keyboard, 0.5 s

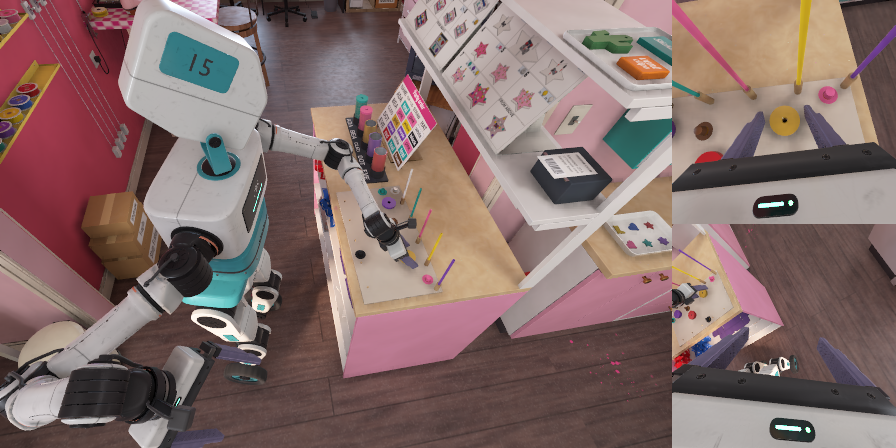R -157 687 121, 44 89 15, -41 34 -85, 128. L 297 984 621, 56 82 12, 22 0 -98, 74. Base. Camera 1878, 3 80 60, 100 -4 0

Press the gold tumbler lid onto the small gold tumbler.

L> x30
